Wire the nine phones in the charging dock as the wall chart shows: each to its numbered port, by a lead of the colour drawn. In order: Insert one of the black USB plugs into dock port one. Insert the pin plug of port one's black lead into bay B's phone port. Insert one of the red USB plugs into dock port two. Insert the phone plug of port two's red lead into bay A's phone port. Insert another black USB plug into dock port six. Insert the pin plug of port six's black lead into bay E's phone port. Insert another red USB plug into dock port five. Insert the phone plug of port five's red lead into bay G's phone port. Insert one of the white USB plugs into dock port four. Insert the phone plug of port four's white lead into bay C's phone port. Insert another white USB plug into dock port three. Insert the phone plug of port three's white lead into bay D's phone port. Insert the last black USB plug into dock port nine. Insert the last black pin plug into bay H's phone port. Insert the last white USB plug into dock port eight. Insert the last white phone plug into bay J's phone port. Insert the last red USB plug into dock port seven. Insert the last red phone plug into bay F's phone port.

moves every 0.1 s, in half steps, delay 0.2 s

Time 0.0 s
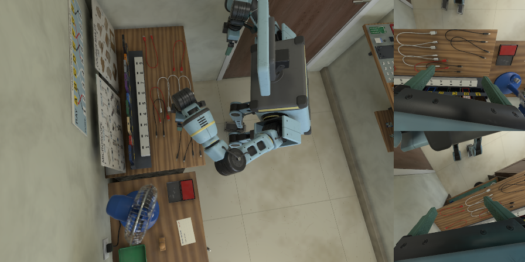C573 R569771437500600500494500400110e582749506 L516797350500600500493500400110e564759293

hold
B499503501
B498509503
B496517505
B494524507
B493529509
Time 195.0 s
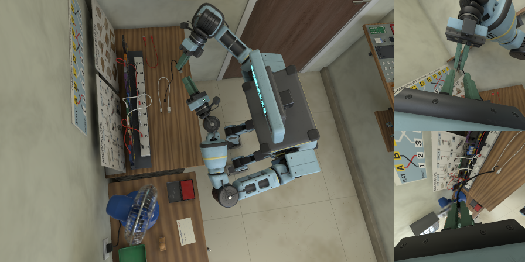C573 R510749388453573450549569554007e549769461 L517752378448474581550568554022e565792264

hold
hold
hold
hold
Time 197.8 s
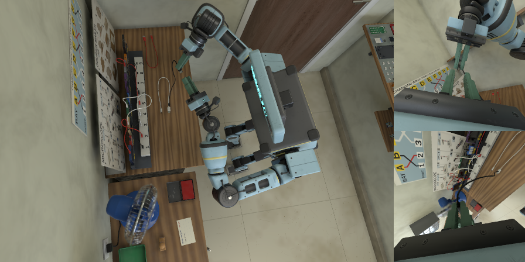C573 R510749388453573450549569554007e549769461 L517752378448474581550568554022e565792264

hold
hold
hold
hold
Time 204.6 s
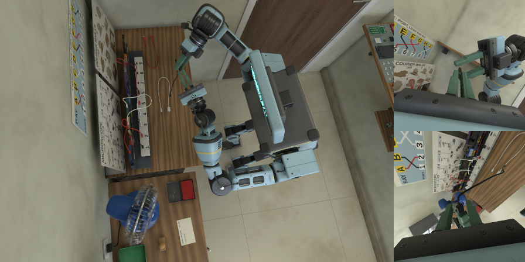C573 R510749388451573453550568554032e549769461 L512750385450474583582454535007e562807280

L500500500517508475500
L500500500506504492500
hold
hold
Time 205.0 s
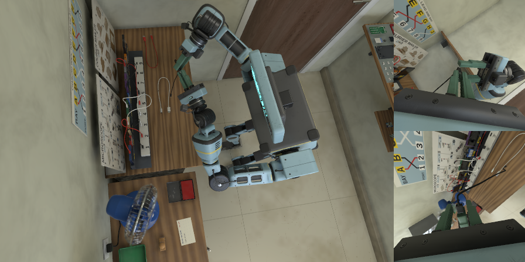C573 R510749388451574453550568554032e549769461 L512750385451474583571432521007e562811283

hold
hold
hold
hold
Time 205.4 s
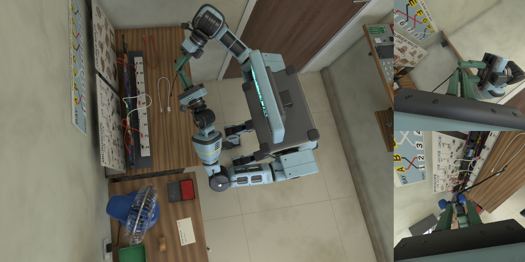C573 R510749388451574453550568554032e549769461 L512750385451474583571432521007e562811283

hold
hold
hold
hold
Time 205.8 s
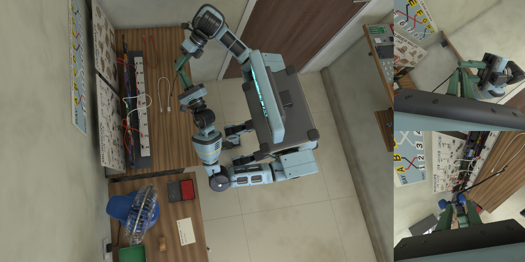C573 R510749388451574453550568554032e549769461 L512750385451474583571432521007e562811283

hold
hold
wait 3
R500500500500500500468
hold
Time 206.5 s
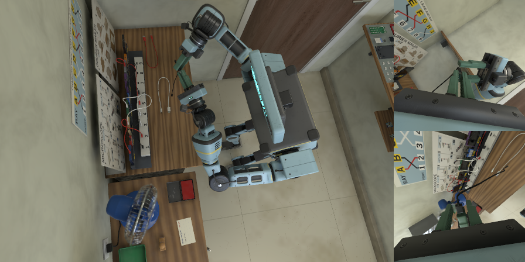C573 R510749388451574453550568554032e549769461 L512750384451474583571432521007e562811283

hold
hold
hold
hold
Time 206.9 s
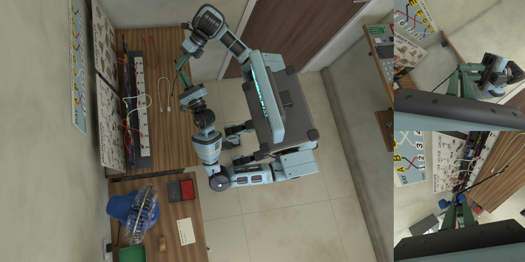C573 R510749388451573453550568554015e549769461 L512750385451474583571432521007e562811283

hold
hold
hold
L500498500500500500515
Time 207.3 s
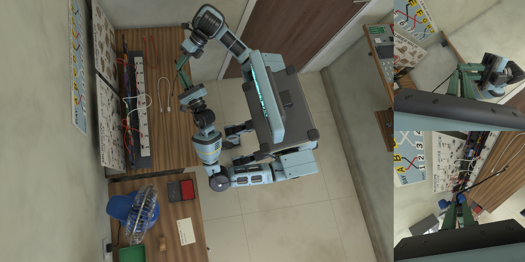C573 R510749388451573453550568554015e549769461 L512750385451474583571432521007e562811283

hold
hold
hold
hold
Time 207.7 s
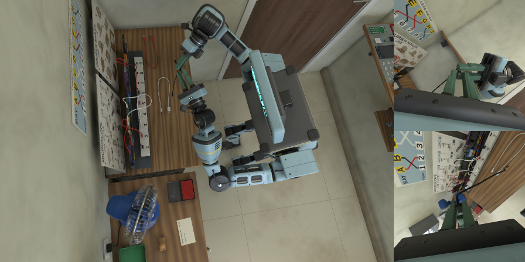C573 R510749388451574453550568554015e549769461 L512750384451474583571433521022e562811283

hold
L506504492
L518510473
L528516449500498500500e516532461
L539520430498498499500e523536442
